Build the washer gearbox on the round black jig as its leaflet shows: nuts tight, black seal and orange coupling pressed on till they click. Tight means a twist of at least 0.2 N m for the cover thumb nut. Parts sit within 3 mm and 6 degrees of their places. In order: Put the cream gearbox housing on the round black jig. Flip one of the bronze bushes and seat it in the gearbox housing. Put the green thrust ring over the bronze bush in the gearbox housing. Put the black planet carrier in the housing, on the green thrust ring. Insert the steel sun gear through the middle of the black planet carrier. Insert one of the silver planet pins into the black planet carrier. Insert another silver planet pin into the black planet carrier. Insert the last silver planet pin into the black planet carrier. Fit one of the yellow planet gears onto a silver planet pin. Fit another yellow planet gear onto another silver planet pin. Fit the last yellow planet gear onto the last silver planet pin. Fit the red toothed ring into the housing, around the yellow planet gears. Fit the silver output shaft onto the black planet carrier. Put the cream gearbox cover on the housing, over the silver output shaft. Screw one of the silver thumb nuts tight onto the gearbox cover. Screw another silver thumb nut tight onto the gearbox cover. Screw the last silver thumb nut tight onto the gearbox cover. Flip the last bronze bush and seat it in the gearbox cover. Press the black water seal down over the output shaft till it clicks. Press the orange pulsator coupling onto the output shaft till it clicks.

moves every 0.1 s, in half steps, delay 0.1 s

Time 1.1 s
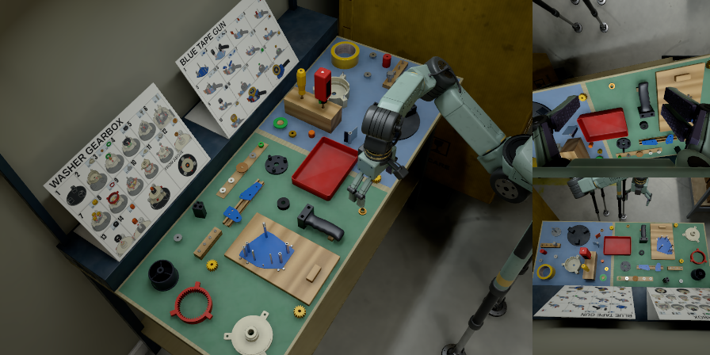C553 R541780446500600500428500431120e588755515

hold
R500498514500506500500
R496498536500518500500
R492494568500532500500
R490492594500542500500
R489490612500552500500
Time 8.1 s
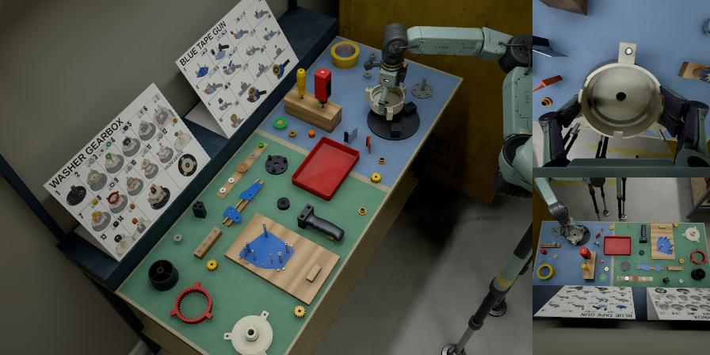C553 R570813555499600501544500590108e659765544

R514518488e513526508
hold
R500500498
hold
hold
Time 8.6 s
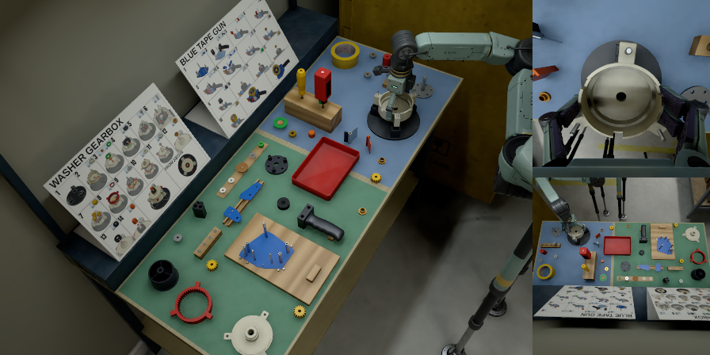C553 R575816551500600500549500587108e664770545

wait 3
R500500500
R500506500500500502500
R500510502502500502500
R500510502502500502500
R500508500502498502500
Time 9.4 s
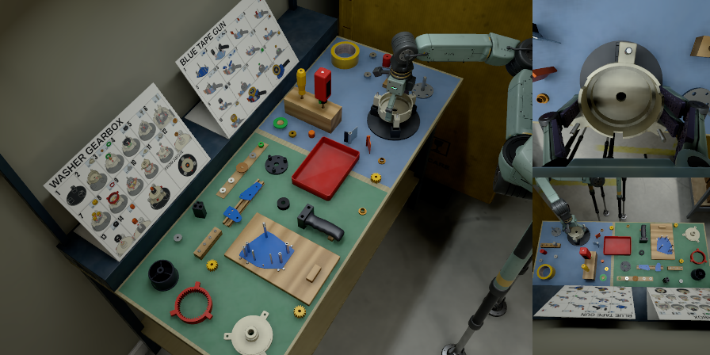C553 R575818551499600501549500587108e664771545

R500508500
R500508500
R502506500500498500500
hold
hold
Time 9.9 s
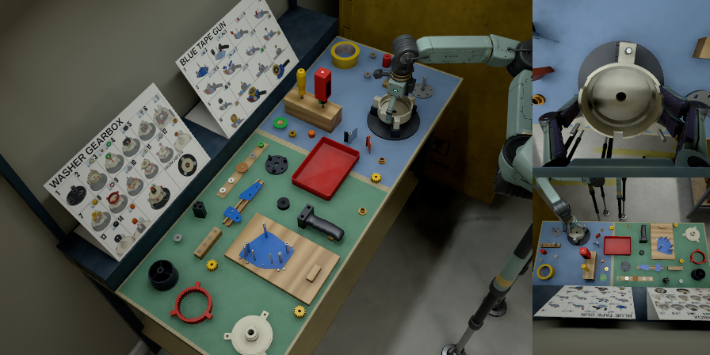C553 R575820551498600502548499588108e665772545

hold
R502502502498502502500
R500502502498506502500
hold
R498502500
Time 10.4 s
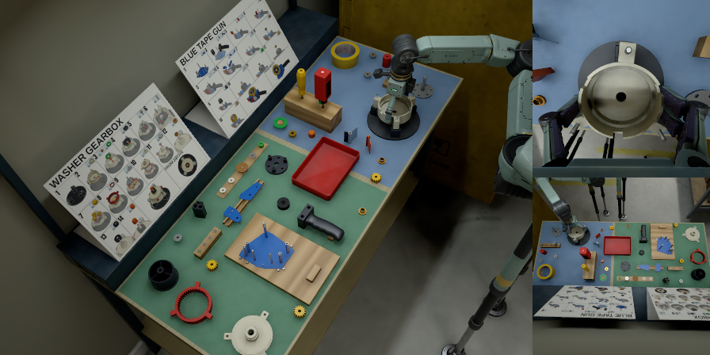C553 R575820551498600501549500587108e665772545

R498500500500498500500
hold
R500498498
R502498498
R502500500
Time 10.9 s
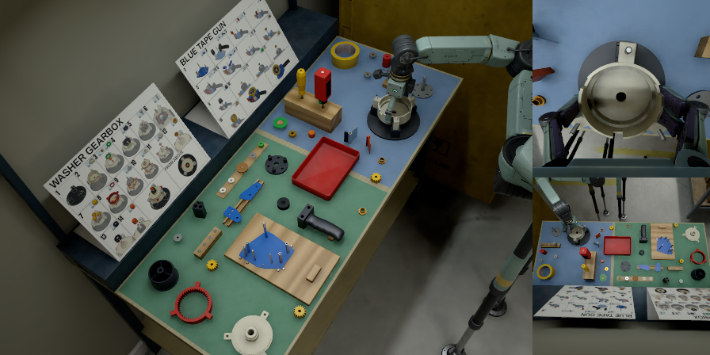C553 R574820551498600501549500587108e665772545

R500504500
R500506500
R500506500
hold
hold
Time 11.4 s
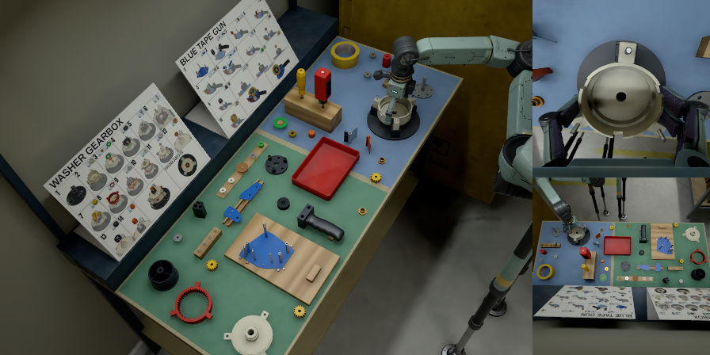C553 R575821551498600501548500587108e665773545

R500500500500500500500
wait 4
R500498500
hold
hold
hold
R500500500500500500512
hold
hold
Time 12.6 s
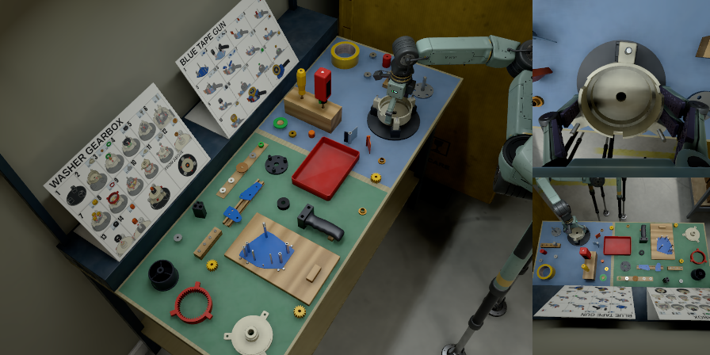C553 R575821551498600501548500587108e665773545

hold
hold
hold
R500494500
R500478500
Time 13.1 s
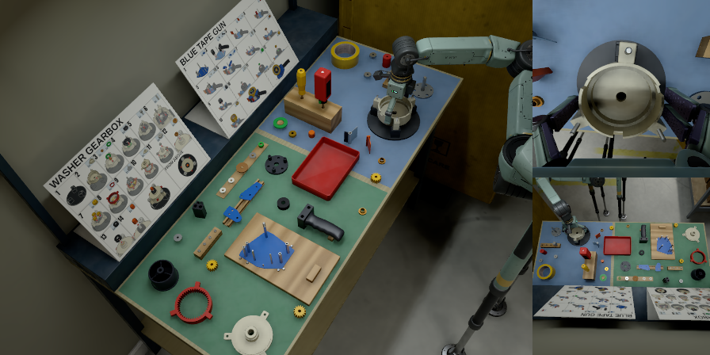C553 R575821551498600501548500587120e665773545

R500462500
R500452500
R500458500
R500478500
hold
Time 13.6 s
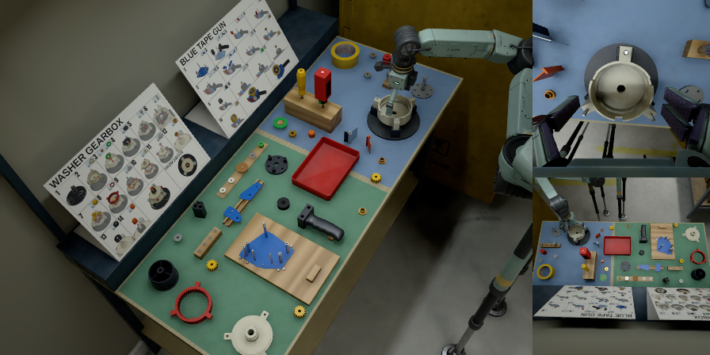C553 R575811551498600501548500587120e664768544

hold
R493488483498500498460
R483476458497498495460
R469470430497496495460
R459476408497494493460
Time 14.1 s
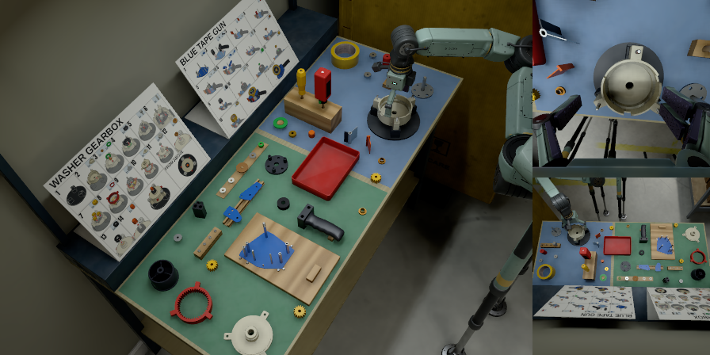C553 R572808545500600500548500588113e662766544

R452490390495494491460e429484502
R449504384495494491460e415508512
R449514382495492491460e410508507
R451520384495492491460
R451520384493494491460e399512497
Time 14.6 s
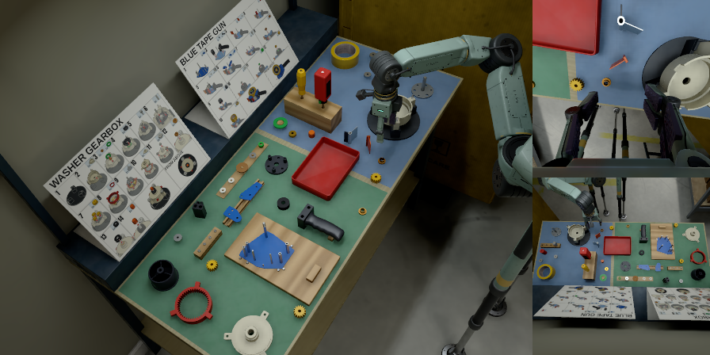C553 R559808515508600497542499591069e642763544

R449520384493494493466e390522493
R449522384495494493500e392512479
R451522384495494491500
R449524384495492491500
R450528388495494493500
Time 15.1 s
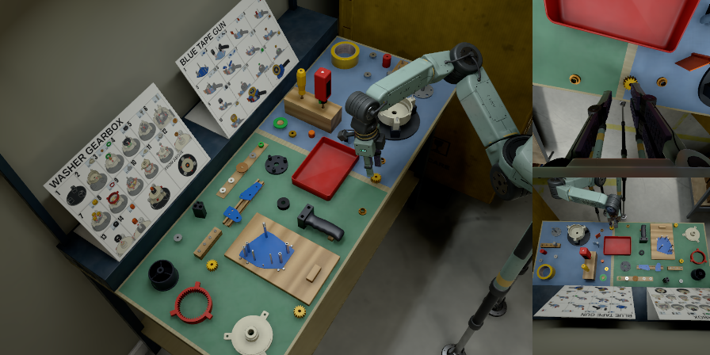C553 R546813484517598494537499593030e613765539

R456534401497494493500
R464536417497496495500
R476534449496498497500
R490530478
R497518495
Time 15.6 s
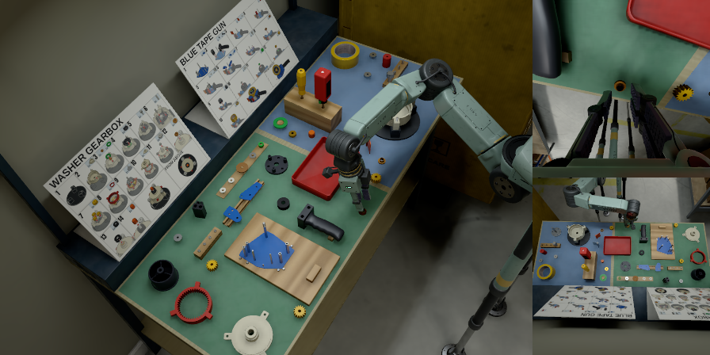C553 R537822463523597493533499595030e591767527

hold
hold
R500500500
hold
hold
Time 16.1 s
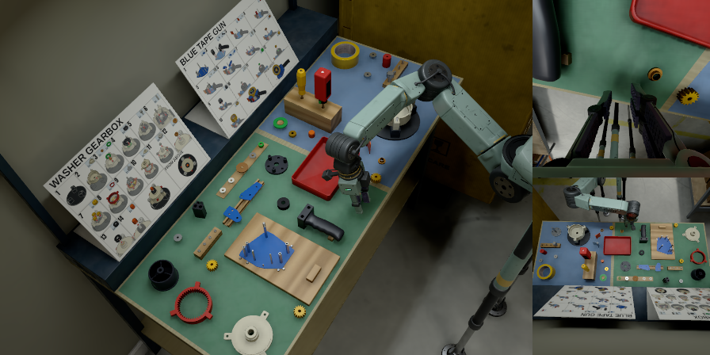C553 R537824462522597492533500594030e591768527

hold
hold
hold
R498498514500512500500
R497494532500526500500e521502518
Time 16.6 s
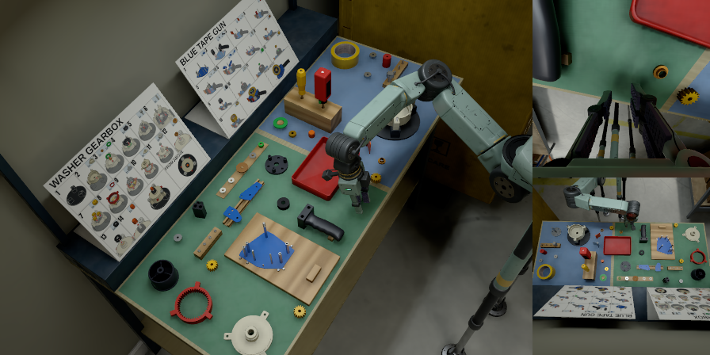C553 R537824462522597492534500594030e591768527

R495492550500540500500e529522533
R493490562500550500500e536520537
R491492563500552500500
R492496557500546500500
R496506538500530500500
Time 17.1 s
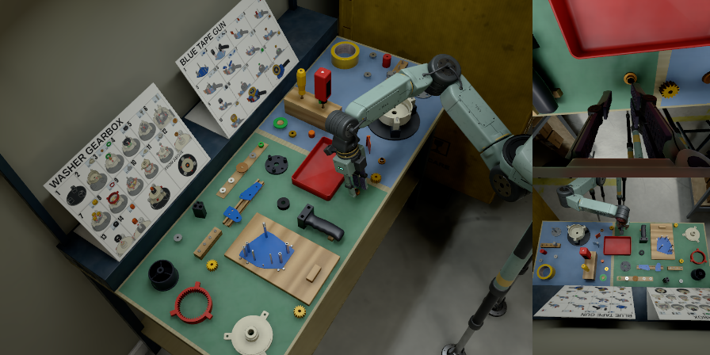C553 R535821477517597484568500573030e599770534

R499514518500514500500
R499512506
hold
hold
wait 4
R499506504
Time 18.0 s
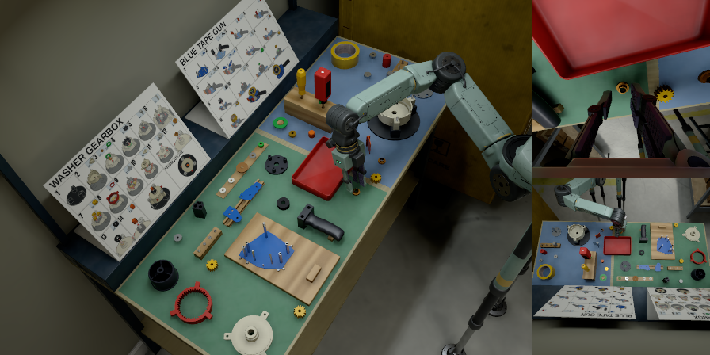C553 R534823481515597482575500566030e603771537

R500512510
R501520508500502500500
R499528504
R500526500
R500516500
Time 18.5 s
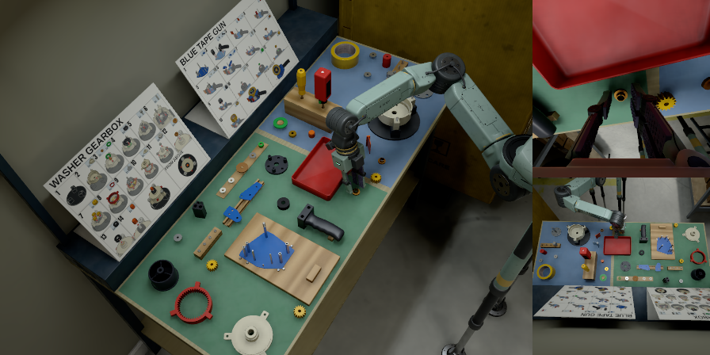C553 R534828482515597482576500565030e603772538

R500508500
hold
hold
R500502500500500500478
hold
hold
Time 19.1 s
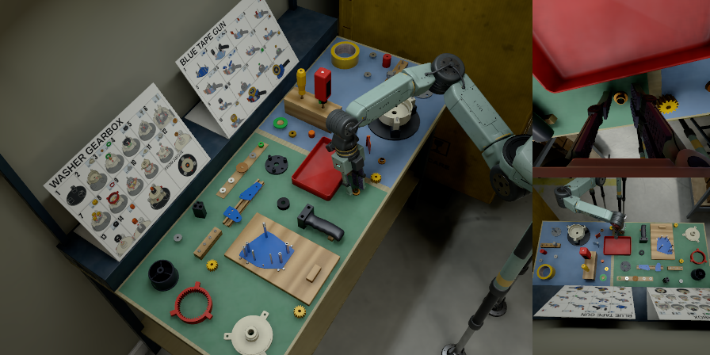C553 R534830482515597482576500565030e603773538

hold
hold
hold
hold
hold
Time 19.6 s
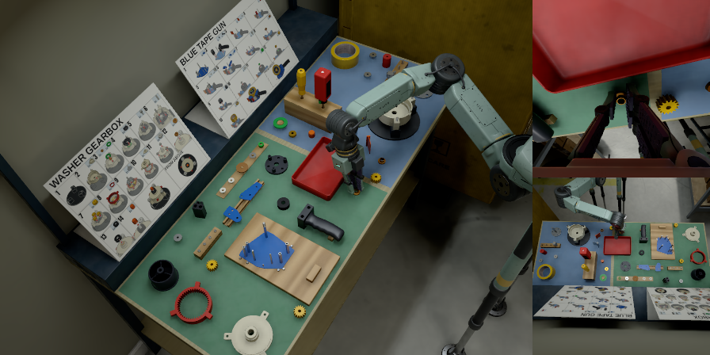C553 R534830482515597482576500565015e603773538

R500488502500498500500
R499466506
R495438519500498498500
R489418541500496498500
R480412570
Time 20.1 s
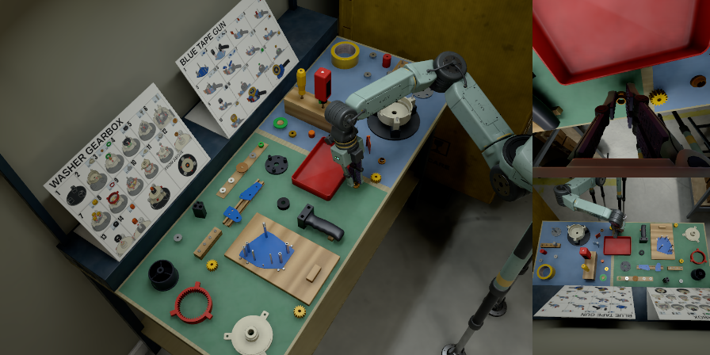C553 R533820485516597482575500567015e604771537

R476424593500496498500
R477434608502496498500
R481438610502496498500
R485434613502496498500
R489434610502496498500e486472475
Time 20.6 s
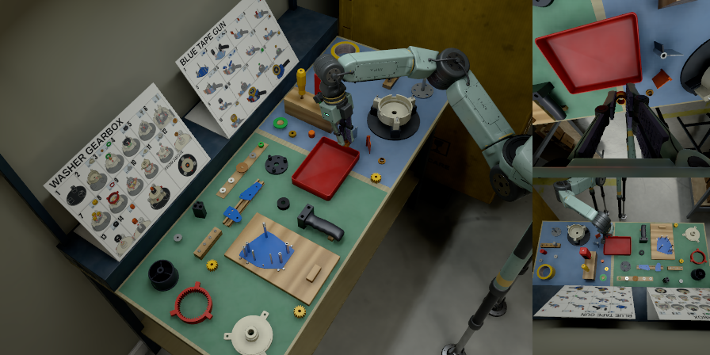C553 R528800511517597483572499569015e604765535

R498444615502496500500e493456468
R510466619504496501500e497452469
R523486624510492504500e517462485
R539502625518486513500e553474513
R554514611527482523500e603486540
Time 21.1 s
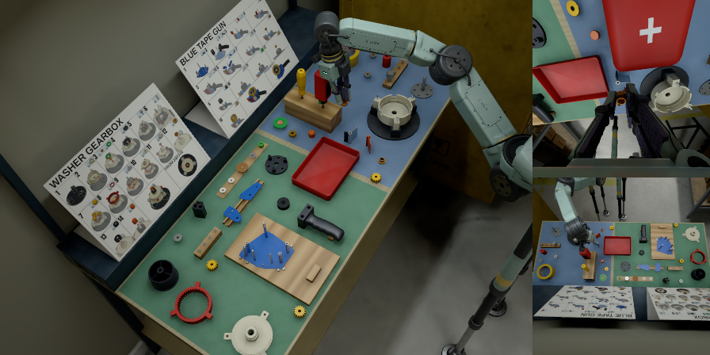C553 R530790543517598487568498573015e603756528

R564520590535476534500e647498556
R571520573540472541500e674520560
R584520557539470545500e690560561
R597520547537470547500e698602554
R610518535534470549500e707618524
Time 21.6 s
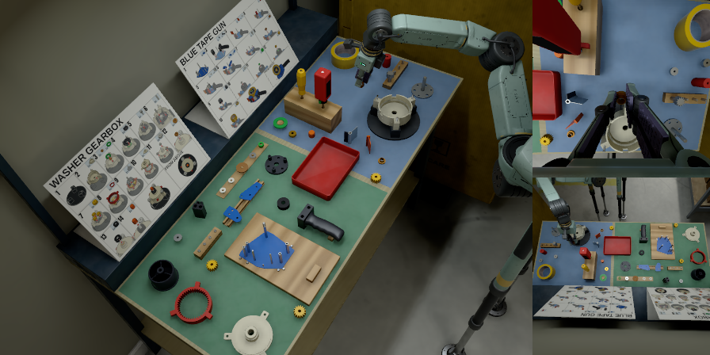C553 R549796564480596520550492586015e642760542

R618518522532472548500e709626487
R625516507529474546500
R624516497523474545500
R625522491519476542500
R620530486518478538500
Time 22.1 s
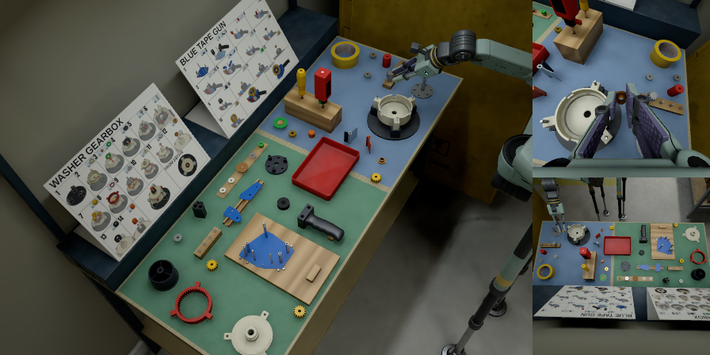C553 R582800567436569534533485593015e696797537

R604558483515482531500
R582588484510486524500
R555602485505490517500
R537598488504492511500
R519578493
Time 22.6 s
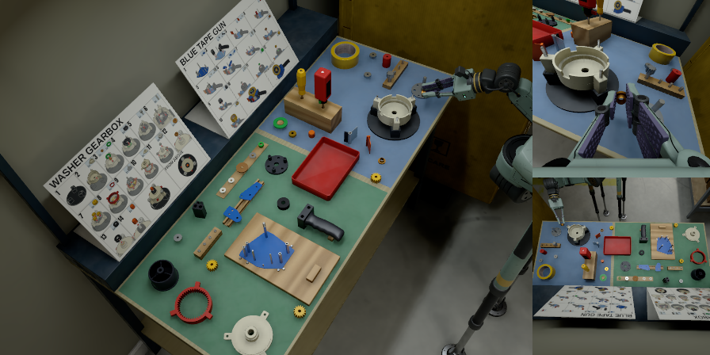C553 R605818564417546532526481595015e713844505

R507556497502498500500
R500534500
R498518500500498498500
R500508500
hold
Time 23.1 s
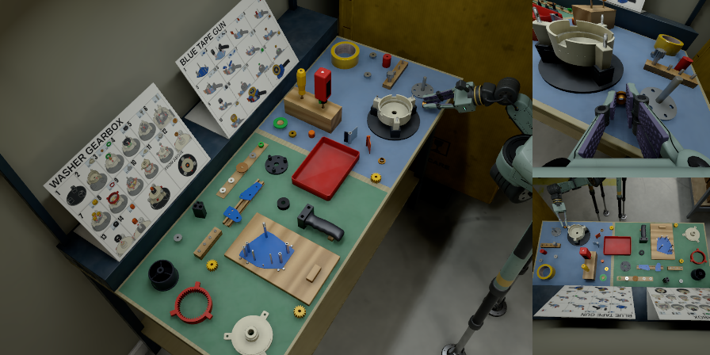C553 R606829563416544531524479595015e710857495

hold
R500500500500500500500
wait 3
R500500500500500500523
hold
hold
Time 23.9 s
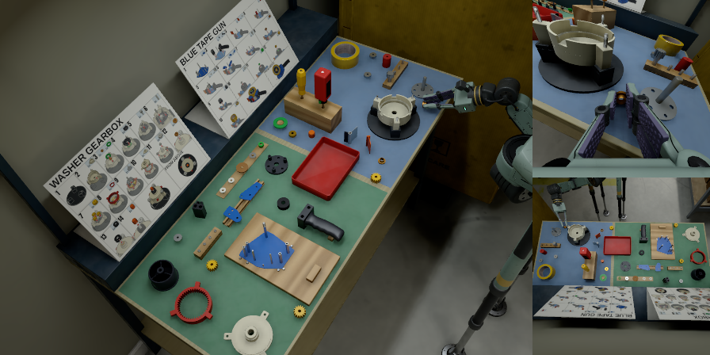C553 R606829563416544531524479595016e710857495

hold
hold
hold
hold
hold
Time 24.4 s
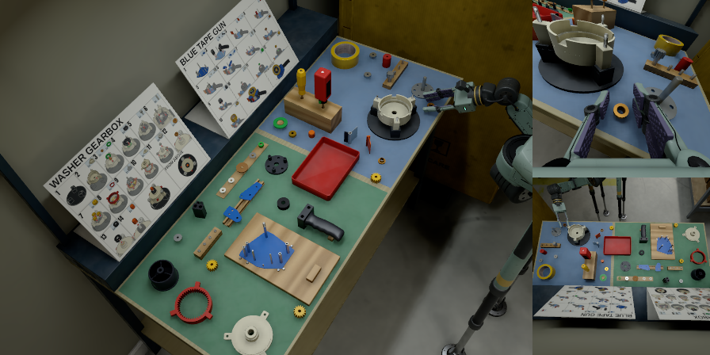C553 R606829563416544531524479595038e710857495

hold
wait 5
R500480500494500497500
R502462500490500490500
R502468500483500471500
R502482500476502449500
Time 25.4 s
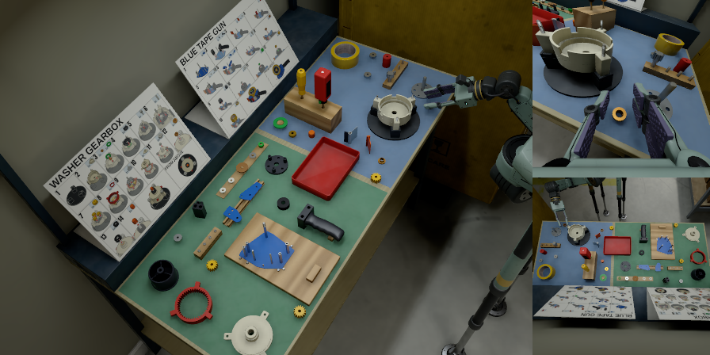C553 R607824563419550529523483596038e712851499

R502492502473502434500
R504496503474504429500
R504496501474504429500
R504494501474506429500
R504494501479508435500
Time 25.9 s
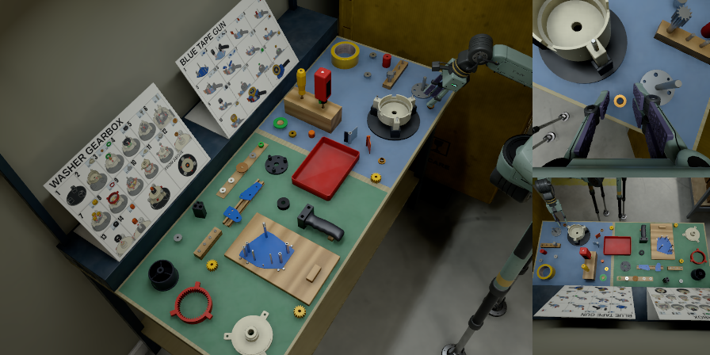C553 R607822563466593512519494598038e709805526

R504498501483508446500e425378536
R504508501486508465500e451416516
R504516501491508482500e474464508
R502514500
R500506500
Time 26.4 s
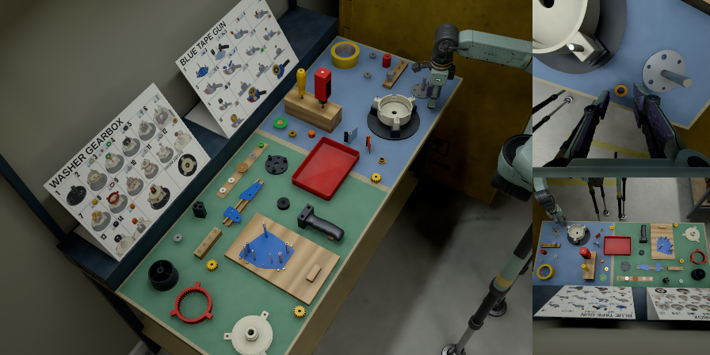C553 R608824564500600500525500597038e693780536

R498502500500500500500
R500500500
R500500500
hold
hold
R500512500
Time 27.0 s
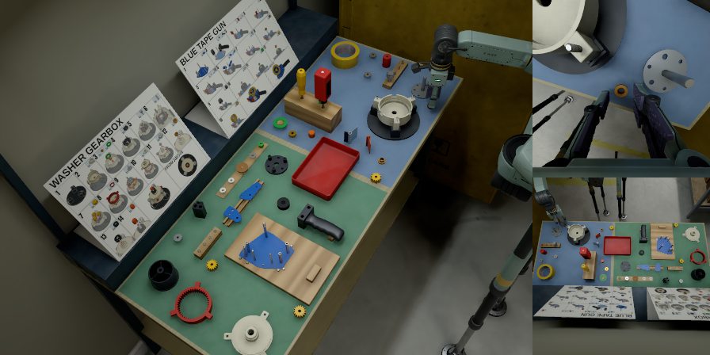C553 R608824564500600500525500597038e692780536

R500524502
R500526502
R498520500
R498512498
R500504500
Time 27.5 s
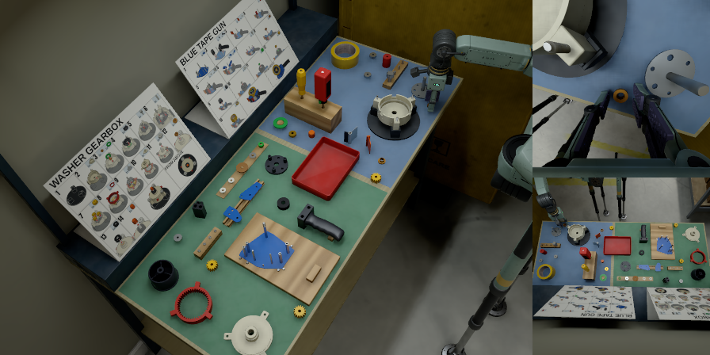C553 R608829564500600500525500597038e693782536

hold
hold
R500500500500500500476
hold
hold
hold
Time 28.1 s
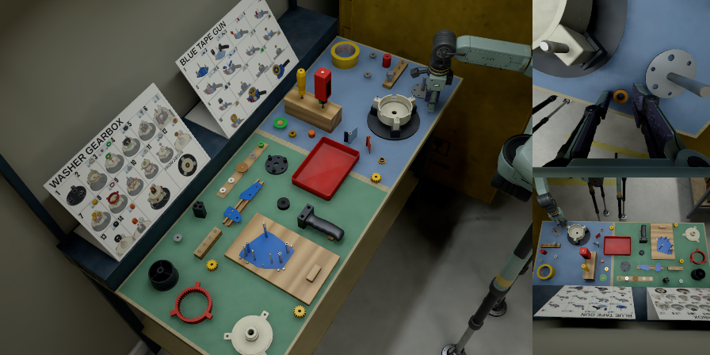C553 R608829564500600500525500597033e693782536

hold
hold
hold
hold
R500496500
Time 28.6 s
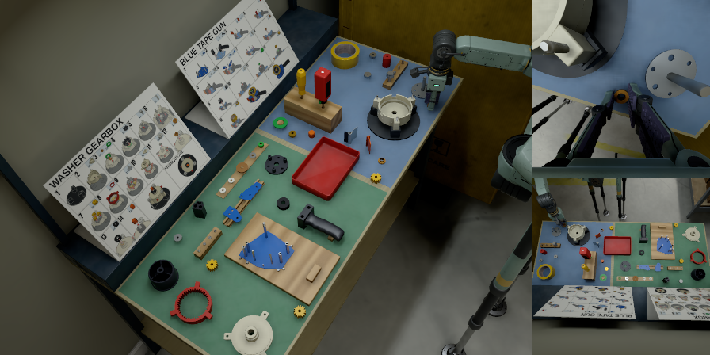C553 R608829564500600500525500597022e693782536

R496476499500500500490
R489452496
R471428489
R454412484
R437404477
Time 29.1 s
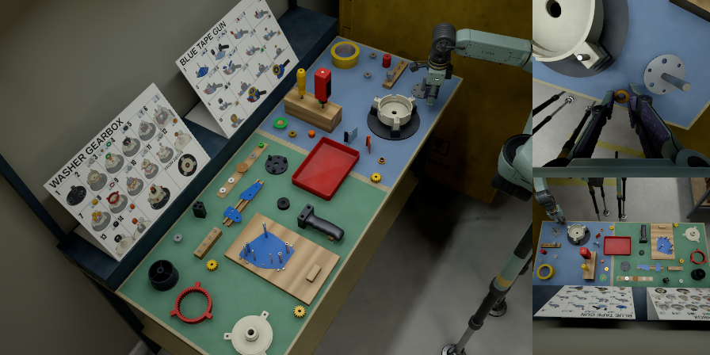C553 R605820563500600500525500597021e690777537

R427412473
R410454468
R395502464
R406540468
R433556474
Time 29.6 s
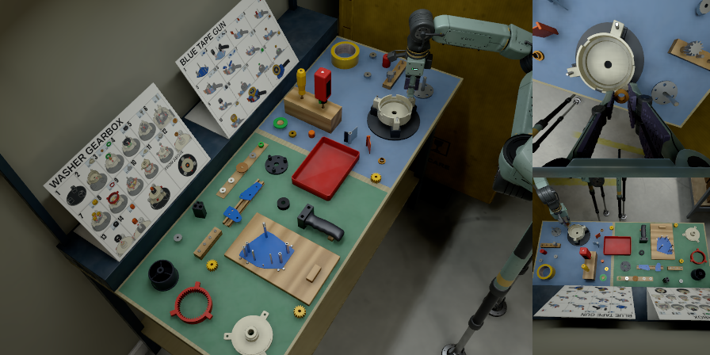C553 R584804555501600500525500597021e669765541

R468554486
R490542496
R500524500
hold
hold
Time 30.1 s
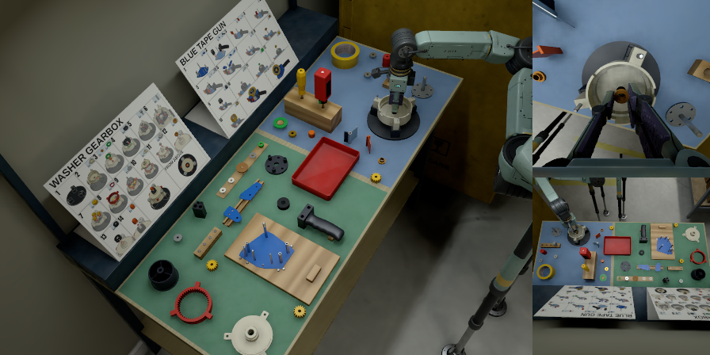C553 R575815551500600500525500597021e663769545

hold
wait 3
R500502500
R500506500
R502510500
R502512500500500502500
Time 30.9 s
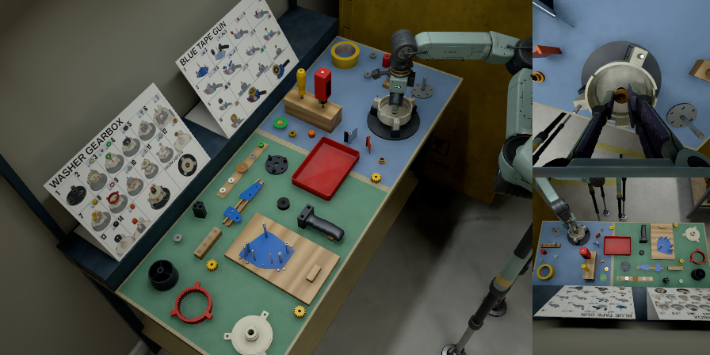C553 R575816551500600500525500597021e663769545

R500512500
R500510500
R500510498
R500510498
R500508500
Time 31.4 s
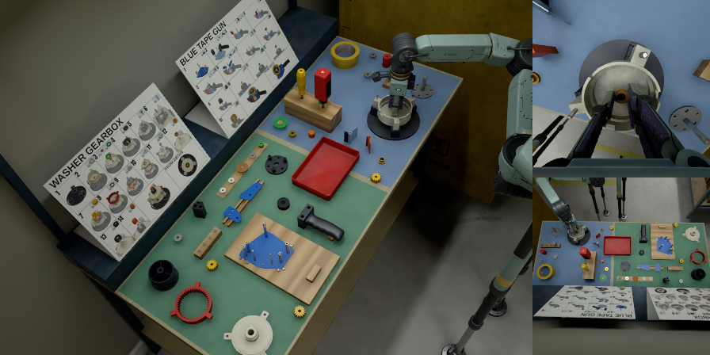C553 R575819551499600500525500597021e664771545

R500508500
R500508500
hold
hold
R500500500
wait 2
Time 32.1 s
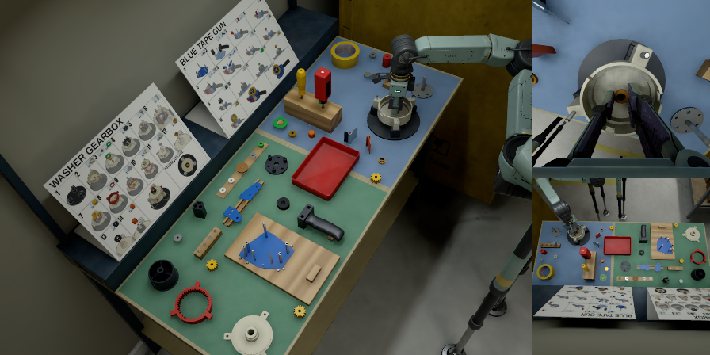C553 R575820551500600500525500597021e664771545

hold
R500500500500500500510
R500500500500500500508
hold
hold
hold
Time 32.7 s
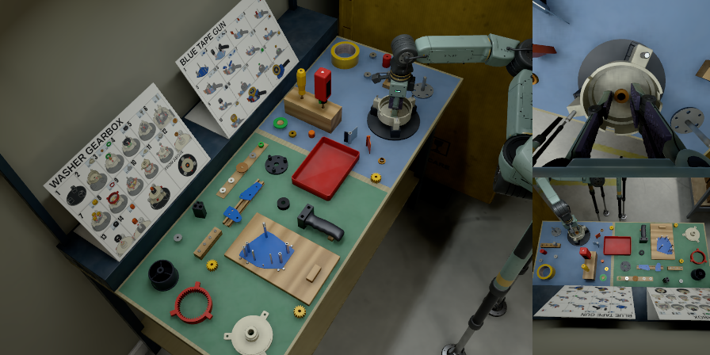C553 R575820551499600500525500597030e664771545

R500488500
R500472500
R500460500
R500458500
R500472500
